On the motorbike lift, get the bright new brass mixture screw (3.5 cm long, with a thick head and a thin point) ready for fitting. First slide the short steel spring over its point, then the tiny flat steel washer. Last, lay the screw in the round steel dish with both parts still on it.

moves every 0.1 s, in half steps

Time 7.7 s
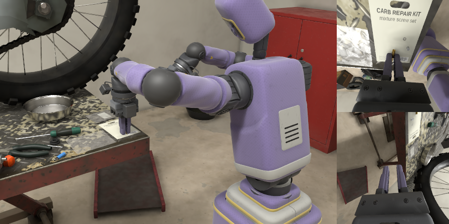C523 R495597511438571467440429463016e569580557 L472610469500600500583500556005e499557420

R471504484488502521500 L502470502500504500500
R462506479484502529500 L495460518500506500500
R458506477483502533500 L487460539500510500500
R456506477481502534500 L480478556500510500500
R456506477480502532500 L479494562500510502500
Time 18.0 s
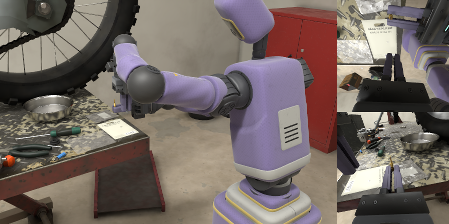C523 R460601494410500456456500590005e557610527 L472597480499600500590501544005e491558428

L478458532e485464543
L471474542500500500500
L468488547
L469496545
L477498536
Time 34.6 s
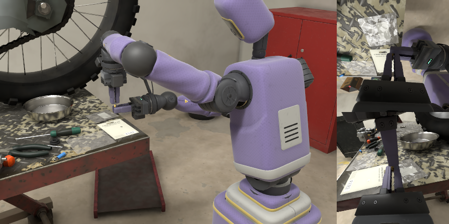C523 R460602494410500456456500590005e557610527 L461597496500600500590500544004e486548445

L504502496
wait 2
L504500498
hold
L506502500
hold
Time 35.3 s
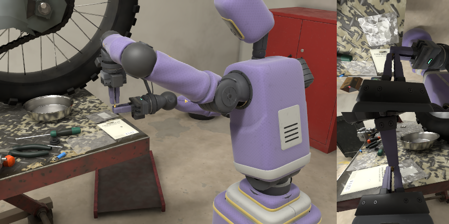C523 R460602494410500456456500590005e557610527 L461597496500600501590500544004e486549444

L508500497
L506500496
L504502496
hold
hold
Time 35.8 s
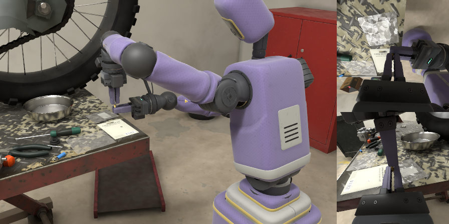C523 R460602494411500455455500589005e557610527 L461597496500600501590500544004e486549444

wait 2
L508502497
L508502495
L506500494
L506502494
L504502494
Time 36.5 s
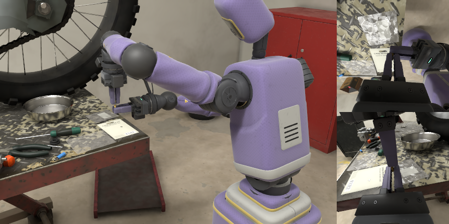C523 R460602494411500455455500589005e557610527 L462597495500600501590500544005e486549443

L504502494
L502502494
L502502494
L502500494
L502502494
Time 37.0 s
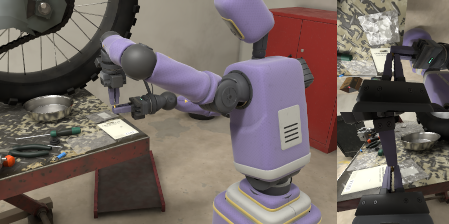C523 R460602494411500455455499589005e557610527 L461597495500600501590499544004e486549443

L500502496
L500502496
hold
L504502498
hold
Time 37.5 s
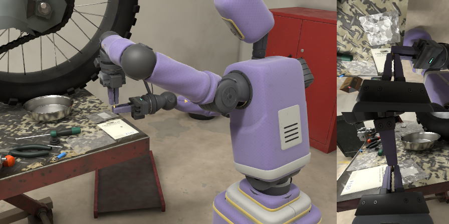C523 R460602494411500455455500589005e557610527 L461597495500600501590499544004e486549443

hold
L504500498
hold
L500502498
hold
L500502498
L502500500
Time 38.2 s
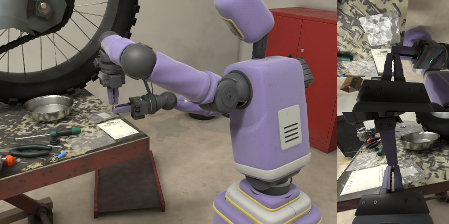C523 R460602494410500456456500590005e557610527 L460597495501600501590499544004e486549444

hold
hold
L504502498
hold
L502500500
L500500500
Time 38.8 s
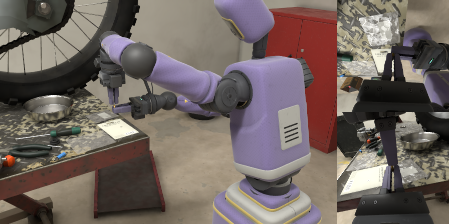C523 R460602494410500456456500590005e557610527 L460597495500600500590499544004e486549444

L500502502
L502502502
L504500500
hold
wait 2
L504498498
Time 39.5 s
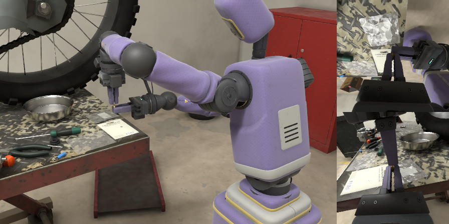C523 R460602494410500456456500590005e557610527 L460597496500600500590500544004e486549444

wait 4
L504498498
hold
hold
L502498500500500500510
hold
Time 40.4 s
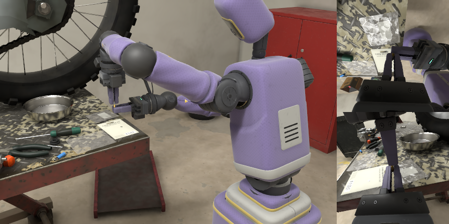C523 R460602494410500456456500590005e557610527 L460597495500600501590499544004e486549444

L504498498
hold
hold
hold
L509498487
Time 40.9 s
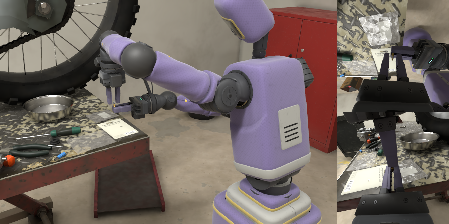C523 R460602494410500456456500590005e557610527 L461597495500600500590500544014e486549444

L514498473
L519500458500498500500
L520504448500494500493
L518514444498490500500
L514524447498488500500e507544461
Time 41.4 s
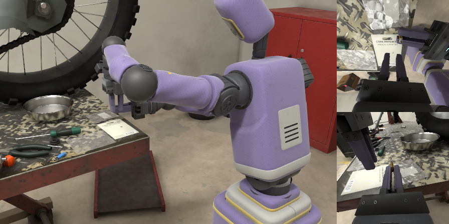C523 R460602494410500455455500590005e557610527 L464599483500600501587499549006e487559433

L509532459498490500500
L508536469498490498500
L507532481498492498500
L503522492500494500500
L502512496
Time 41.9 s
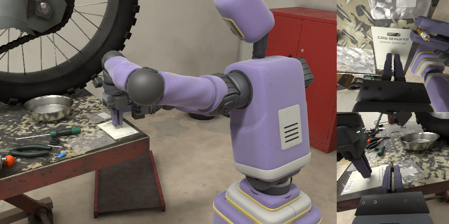C523 R460602494410500456456500590005e557610527 L465608478501600500583499555005e490559427

hold
L504498498
hold
hold
L498502496500498500500
L496506494
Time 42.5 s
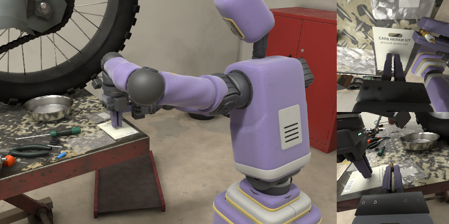C523 R460602494410500456456500590005e557610527 L465608477501600500583499556005e491559427

L498508496
L502506500
L504506500
L504506498
L502506498500500500497
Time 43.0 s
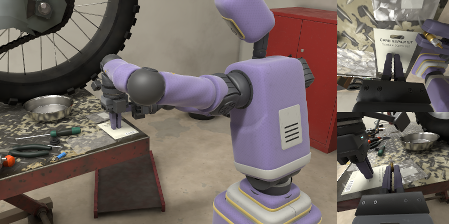C523 R460602494410500456456500590005e557610527 L464610477500600500583499556005e490559427

hold
hold
L504506498500500500505
L504506500500500500507
hold
hold
